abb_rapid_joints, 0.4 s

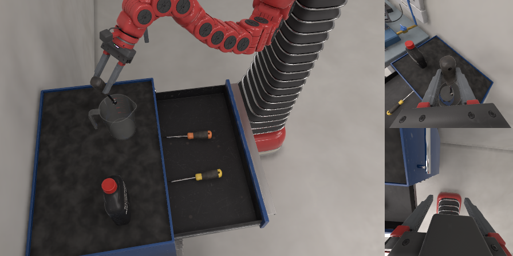R joints 29 37 -33 5 23 -40 47, 592 52 225, 0 0 -100, 0 -100 0, 80. L joints 51 38 -16 9 0 -35 -147, 735 496 453, 58 39 -72, 71 -68 20, 33. Torso joints 673. Camera 585 1094 1177, -10 -50 -86, -99 16 2
T_ROB_R: MoveAbsJ [28.6,37.3,-32.6,5.4,22.6,-39.7,46.5], vmax, fine, tool0;
T_ROB_R: g_MoveTo 80.0;
T_ROB_L: MoveAbsJ [51.1,37.5,-15.6,9.3,-0.1,-34.5,-146.5], vmax, fine, tool0;
T_ROB_L: g_MoveTo 33.3;
Set_torso [673.5];

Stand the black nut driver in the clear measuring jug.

T_ROB_L: MoveAbsJ [58.2,31.6,-23.7,13.3,-13.7,-34.9,-147.3], vmax, fine, tool0;
T_ROB_L: g_MoveTo 0.4;
